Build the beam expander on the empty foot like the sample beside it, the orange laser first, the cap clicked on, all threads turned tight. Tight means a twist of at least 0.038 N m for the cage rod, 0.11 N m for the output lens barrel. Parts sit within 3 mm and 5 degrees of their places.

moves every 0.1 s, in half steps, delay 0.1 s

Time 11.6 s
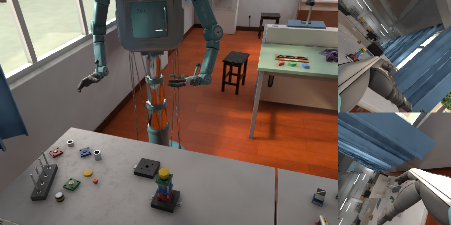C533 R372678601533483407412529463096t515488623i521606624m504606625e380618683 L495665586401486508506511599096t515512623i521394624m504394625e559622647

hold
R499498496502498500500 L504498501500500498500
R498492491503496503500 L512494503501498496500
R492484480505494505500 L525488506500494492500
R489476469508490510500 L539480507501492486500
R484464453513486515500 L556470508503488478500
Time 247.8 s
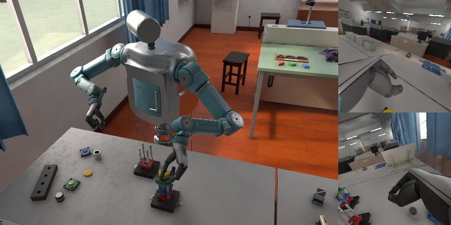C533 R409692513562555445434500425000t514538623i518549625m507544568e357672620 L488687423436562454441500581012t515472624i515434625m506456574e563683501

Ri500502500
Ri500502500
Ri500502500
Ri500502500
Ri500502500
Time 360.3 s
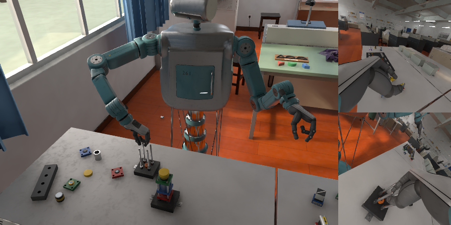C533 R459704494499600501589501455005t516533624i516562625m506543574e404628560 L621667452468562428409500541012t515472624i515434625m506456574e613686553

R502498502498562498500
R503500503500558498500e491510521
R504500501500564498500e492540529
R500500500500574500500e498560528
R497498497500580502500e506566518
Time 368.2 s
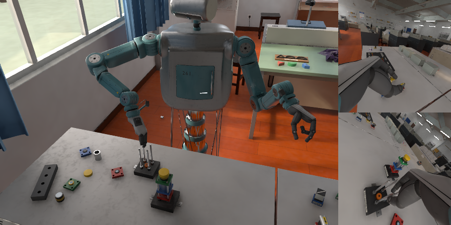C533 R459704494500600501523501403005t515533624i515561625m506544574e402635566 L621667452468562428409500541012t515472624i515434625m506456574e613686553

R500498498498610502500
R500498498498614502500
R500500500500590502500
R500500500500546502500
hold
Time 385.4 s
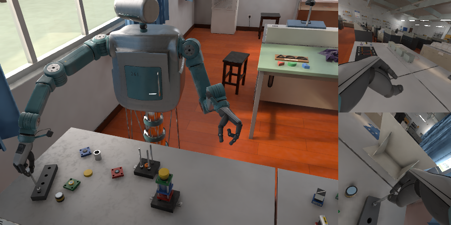C533 R343703450500600500469500405000t515537623i517555625m507545562e357633542 L548667451465562430411500545012t515472624i515434625m506456574e544686551

hold
hold
R500502500
hold
R500502500
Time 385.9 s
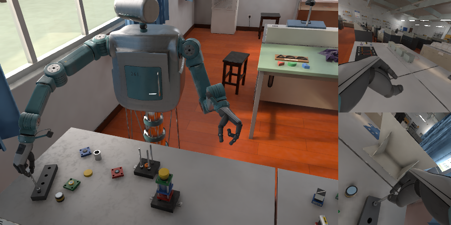C533 R343703450500600500469500405000t515537623i517555625m507545562e358633542 L548667451465562430411500545012t515472624i515434625m506456574e544686551

R500502500
R500504500
hold
R500502500
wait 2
R500500500
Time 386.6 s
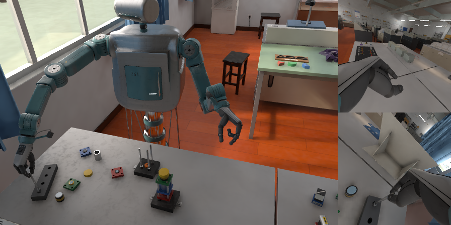C533 R343704450500600500469500405000t515537623i517555625m507545562e358634542 L548667451465562430411500545012t515472624i515434625m506456574e544686551

R500498500
R500496500
R500496498
hold
R501500496
hold
R500500498t503510497
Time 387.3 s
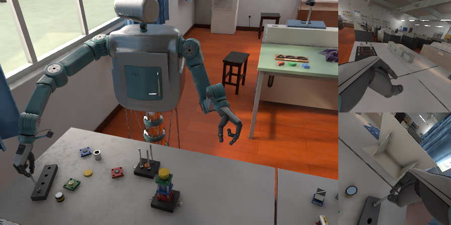C533 R343704449500600500469500405000t515537623i517555625m507545562e359634541 L548667451465562430411500545012t515472624i515434625m506456574e544686551

hold
hold
hold
hold
R500500502
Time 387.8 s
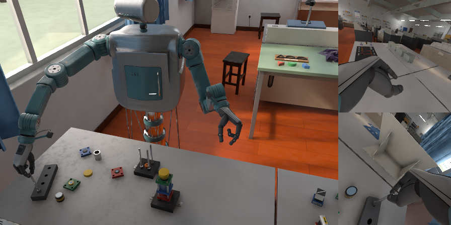C533 R343704449500600500469500405000t517537624i517555625m507545562e359634541 L548667451465562430411500545012t515472624i515434625m506456574e544686551

hold
hold
R498500500
R500502500
R500504500
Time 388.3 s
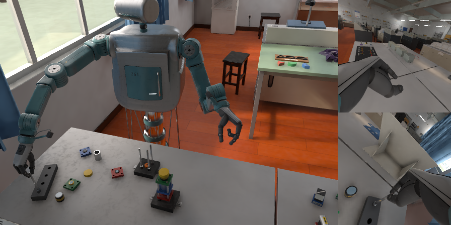C533 R343704450500600500469500405000t517537624i517555625m507545562e358634541 L548667451465562430411500545012t515472624i515434625m506456574e544686551

R500504500
R500504500
hold
R500506500
hold
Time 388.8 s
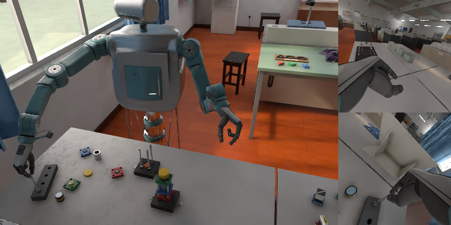C533 R343704449500600500469500405000t517537624i517555625m507545562e359634541 L548667451465562430411500545012t515472624i515434625m506456574e544686551

hold
R502502502t501510497
R502500502
R500500502
hold
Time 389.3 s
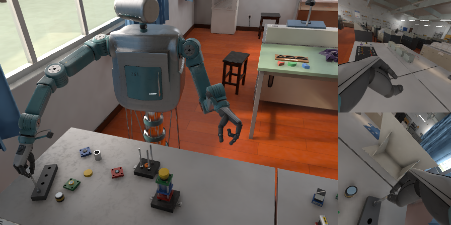C533 R343704450500600500469500405000t516537624i517555625m507545562e358634541 L548667451465562430411500545012t515472624i515434625m506456574e544686551

R500498502
hold
R500500500
R500502500
R500504500
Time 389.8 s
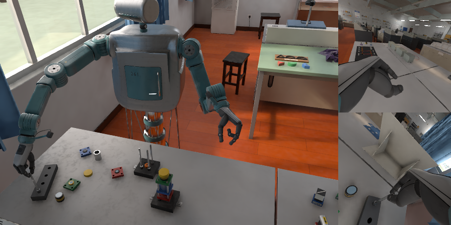C533 R343704450500600500469500405000t516537624i517555625m507545562e358634542 L548667451465562430411500545012t515472624i515434625m506456574e544686551

hold
R500502498
R500502498
hold
hold
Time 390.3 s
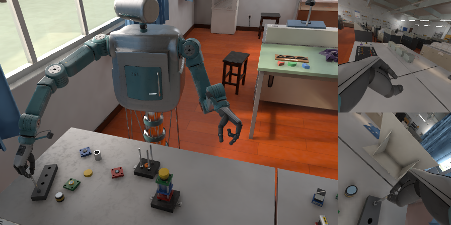C533 R343705450500600500469500405000t516537624i517555625m507545562e359634541 L548667451465562430411500545012t515472624i515434625m506456574e544686551

hold
R500504502
R502506502
R502508502
R500510502
R500510502
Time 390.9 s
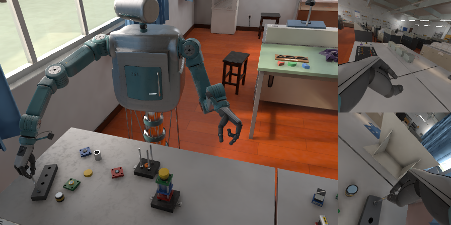C533 R343706450500600500469500405000t516537624i517555625m507545562e359635541 L548667451465562430411500545012t515472624i515434625m506456574e544686551

R502510502
R502508502
R502506502
hold
R500504500
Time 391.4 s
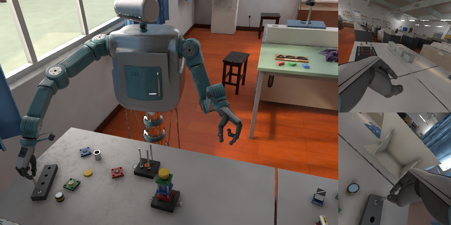C533 R343708451500600500469500405000t516537624i517555625m507545562e359636542 L548667451465562430411500545012t515472624i515434625m506456574e544686551

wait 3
Rt500505498i500495498
Rt500499500i500499500
Ri500501500
Rt500499500i500502500
Rt500498500i500503500
Rt500497500i500503500
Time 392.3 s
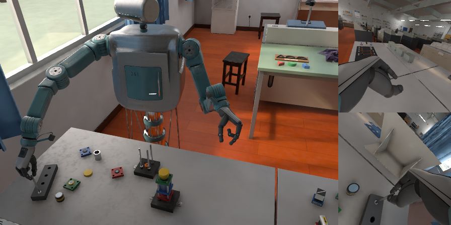C533 R343709451500600500469500405001t516535624i516556625m507545562e359637541 L548667451465562430411500545012t515472624i515434625m506456574e544686551

Rt500493500i499508500m500499504
Rt500495500
Rm500499508
Rm500500504
hold
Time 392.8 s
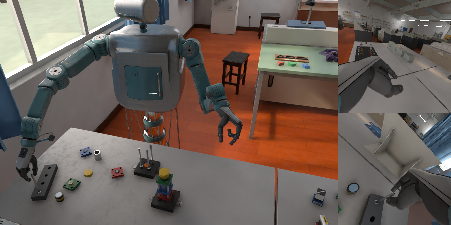C533 R343709451500600500469500405010t515529624i516564625m507544568e359637541 L548667451465562430411500545012t515472624i515434625m506456574e544686551

Rm500500502
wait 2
R500494500m499500502
R500486500m499500502
R498474502m500500502
R499466504498502498500m500500502e475470509
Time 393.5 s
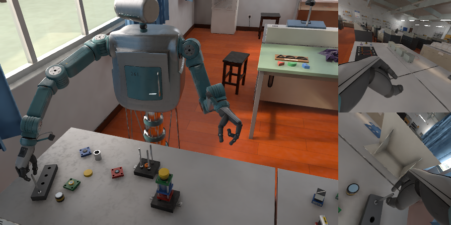C533 R343707451500600500469500405011t516529624i516565625m506543572e358635542 L548667451465562430411500545012t515472624i515434625m506456574e544686551

R499464512499506496500m500500502
R497470522498510491500
R495478534494514488500
R493488548493520484500
R494492556492524482500
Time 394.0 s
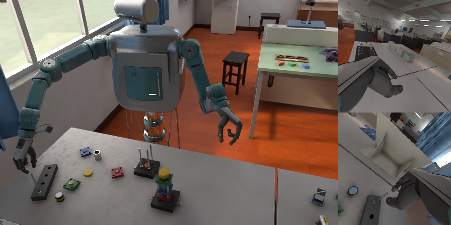C533 R343699456506600497461499408011t516529624i516565625m506543574e347627551 L548667451465562430411500545012t515472624i515434625m506456574e544687551

R495494558490526479500
R497496561488528479500
R497496561488528479500
R497496561488526481500
R495496558487526483500
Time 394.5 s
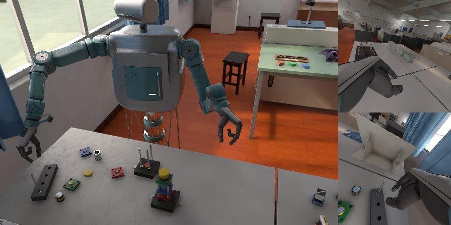C533 R342697471521596483440500420011t516529624i516565625m506543574e335627569 L548667451465562430411500545012t515472624i515434625m506456574e544687551

R496496552487524485500e477498558
R499496543489520487500
R499498533492514490500
R500500520495508493500
R500500510
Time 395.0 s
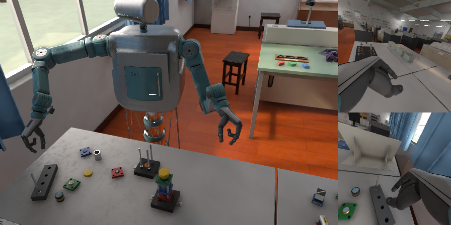C533 R341696482528591469426500432011t516529624i516565625m506543574e330627581 L548667451465562430411500545012t515472624i515434625m506456574e544687551

hold
R500500502500502500500
hold
hold
hold
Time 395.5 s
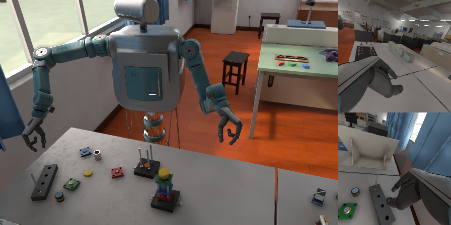C533 R341696483528591468425500433011t516529624i516565625m506543574e330627582 L548667451465562430411500545012t515472624i515434625m506456574e544687551

hold
Re501518506
Re501532513
Re503536513
Re504532511
Re504530509
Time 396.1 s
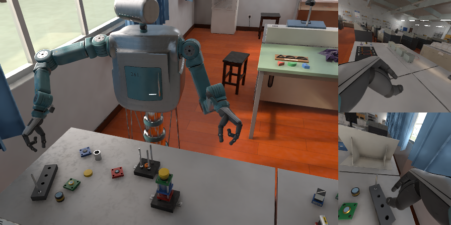C533 R341696483528591469425500433011t516529624i516565625m506543574e331632583 L548667451465562430411500545012t515472624i515434625m506456574e544687551

Re504530509
Re506534510
Re508536508
Re511538507
Re512542509
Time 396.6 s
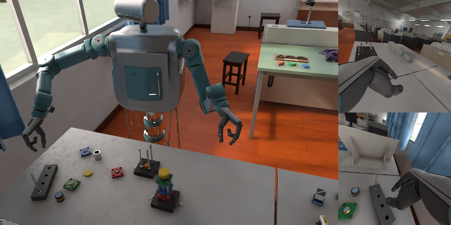C533 R341696483528591469425500433011t516529624i516565625m506543574e333642586 L548667451465562430411500545012t515472624i515434625m506456574e544687551

R500500498e517546508
Re519548506
Re521550505
Re526554504
Re533556501
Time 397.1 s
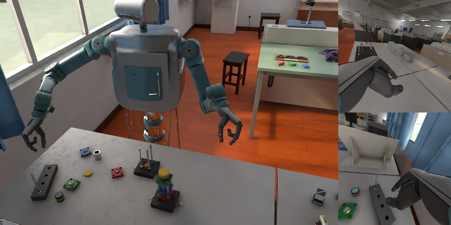C533 R341696483528591469425500433011t516529624i516565625m506543574e338655588 L548667451465562430411500545012t515472624i515434625m506456574e544687551

Re537558498
Re544560495
Re549560491
Re554558486
Re557552482
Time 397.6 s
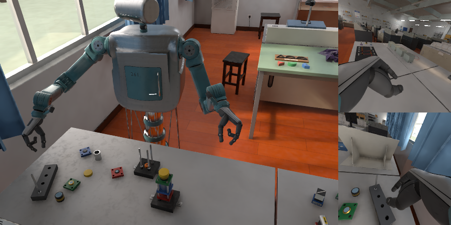C533 R341696483529591468426500433011t516529624i516565625m506543574e350671586 L548667451465562430411500545012t515472624i515434625m506456574e544687551

R500500500e540534486
Re517514496
hold
hold
hold
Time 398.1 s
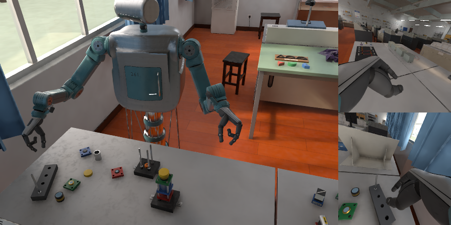C533 R341696483528591468425500433011t516529624i516565625m506543574e355675584 L548667451465562430411500545012t515472624i515434625m506456574e544687551

hold
Rt499495501i500507501m500500505
Rt499482503i500519502m499504522
Rt499468501i503531501m498527544
Rt500465498i503530499m497550545
Rt501474496i503521497m499559529
Rt501486497i504512497m500536509
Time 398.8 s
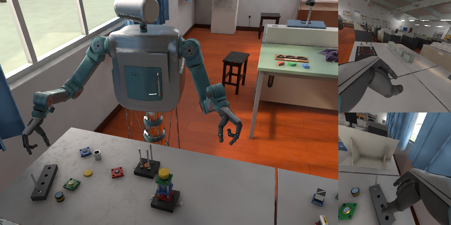C533 R341696483528591468425500433075t515497625i518597626m504575622e355675584 L548667451465562430411500545012t515472624i515434625m506456574e544687551

Rm501521500
hold
hold
hold
R499504504498502498500t500503501i500498500m500496500
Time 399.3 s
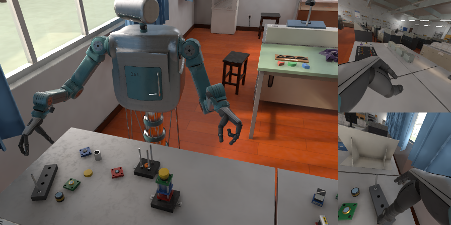C533 R341696483528591468425500433096t515488623i521602625m504606625e355675584 L548667451465562430411500545012t515472624i515434625m506456574e544687551

R500510510497506497500t500509501i500493500m500490500
R498516520491510494500t500511501i500492500m500488500
R496524528488516491500t500507500m500495500
R498534536484520488500t500505500m500496500
R496540544481524485500t500508501i500498500m500496500
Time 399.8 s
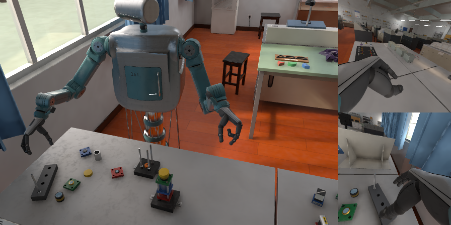C533 R341700487530586459420500441082t516498624i521594626m504596625e359680593 L548667451465562430411500545012t515472624i515434625m506456574e544687551

R495544548478526487500t500502500i500500499m500498500
R497544549476528488500i500501500
R498546547476528488500i500501500
R498546545476526488500
R498548538475526490500
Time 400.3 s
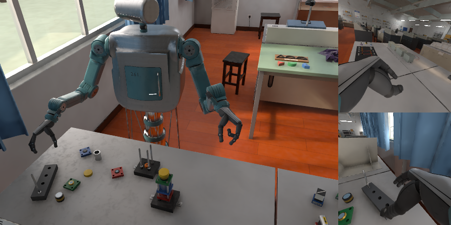C533 R340711499527572436408500462079t516500624i521594625m504594625e376689609 L548667451465562430411500545012t515472624i515434625m506456574e544687551

R499550533475528492500
R501554521477528495500e579520505
R504554509477526495500e570516491
R504550499478522497500e565512476
R504542493482518498500e559510466
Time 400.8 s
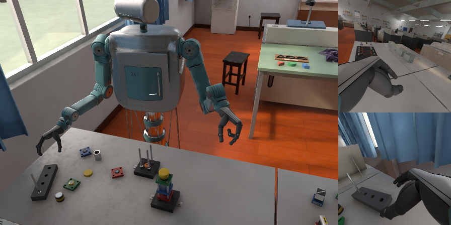C533 R339724504513554417401500485079t516500624i521594625m504594625e395694610 L548667451465562430411500545012t515472624i515434625m506456574e544687551

R504528493488512499500
R501516494494508499500
R501508496496504499500
R500504500
hold
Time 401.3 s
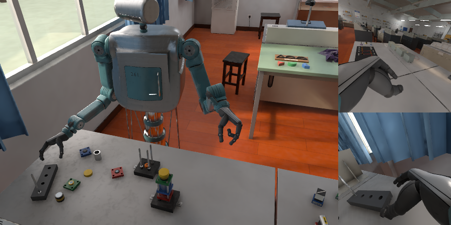C533 R340729503506547412400500493079t516500624i521594625m504594625e402695605 L548667451465562430411500545012t515472624i515434625m506456574e544687551

hold
hold
R502504492
R501508486
R501514476
R503520470
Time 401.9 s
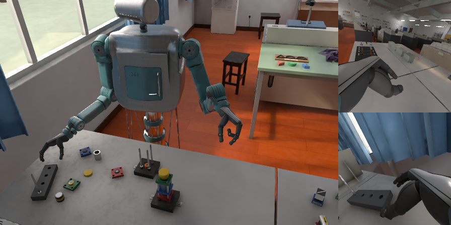C533 R340730501506547412400500493079t516500624i521594625m504594625e402695602 L548667451465562430411500545012t515472624i515434625m506456574e544687551

R504522466
R501522467502500500500
R502516474e496498470
R502510482e496498483
R500506492e495498493
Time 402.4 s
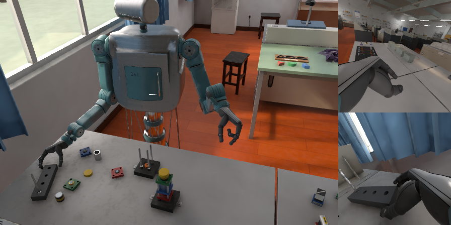C533 R341735493506547412400500493079t516500624i521594625m504594625e401694594 L548667451465562430411500545012t515472624i515434625m506456574e544687551

Re497500497
R500500498
hold
R500500500
Rt500504500i500498500m500497500
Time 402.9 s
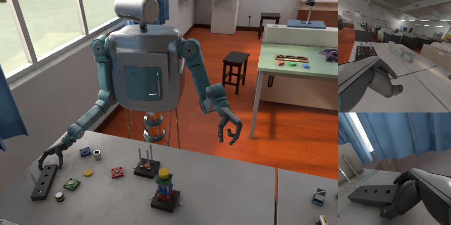C533 R341736492506547412400500493079t516500624i521594625m504594625e401694593 L548667451465562430411500545012t515472624i515434625m506456574e544687551

Rt500506500i500495500m500495500
Rt500506500
Rt499506500i500495500m500495500
Rt499506500i500495500m500495500
Rt500505500i500495500m500495500
Rt500505500i500495500m500495500
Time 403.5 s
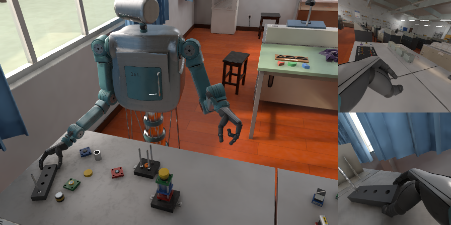C533 R341736492506547412400500493063t515509624i521586625m505586625e401694593 L548667451465562430411500545012t515472624i515434625m506456574e544687551

Rt500505500i500495500m500495500
Rt500499500i500495500m500495500
Rt500507500m500498500
Rt501522497i500487499m500494499
Rt503537492i500480497m500491498
